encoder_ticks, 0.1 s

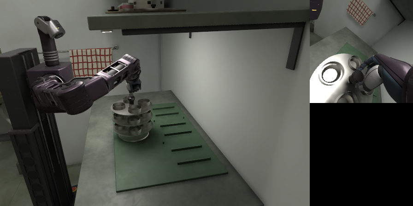R joints 105 53 -87 110 123 -69 -33, 418 -93 1063, 0 0 -100, 2 100 0, 16, tips 5 18 105, 18 56 106, 6 37 59, -8 34 53, -18 34 47. Torso joints 622. Base. Camera 499 -1017 1424, 3 92 -39, 100 -4 -3
3237,2653,1057,3301,3445,1266,1678,16,5,18,105,18,56,106,6,37,59,-8,34,53,-18,34,47,622,0,0,2048

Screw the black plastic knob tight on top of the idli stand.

3238,2654,1056,3302,3444,1266,1679,2,15,29,103,14,46,103,6,37,58,-8,34,53,-18,34,46,622,0,0,2048
